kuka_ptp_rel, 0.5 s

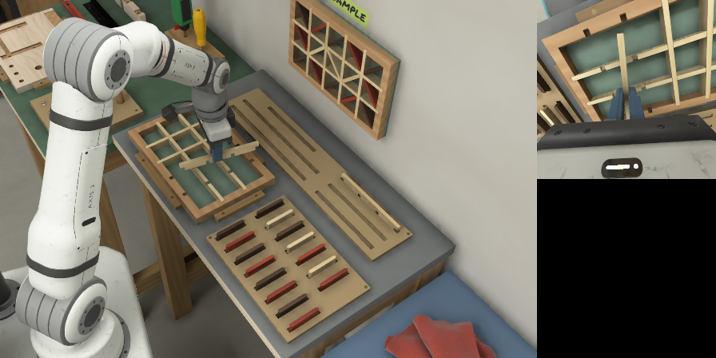R joints -44 23 112 -1 45 42, 410 330 57, 1 0 -100, -3 100 -1, 7. Torso joints 480. Camera 195 -602 1049, 23 62 -75, 94 -34 0

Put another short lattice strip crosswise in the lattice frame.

PTP_REL {A1 -3.66, A2 0.81, A3 1.48, A4 -0.13, A5 -2.78, A6 -8.09}
GRIP(0.2)
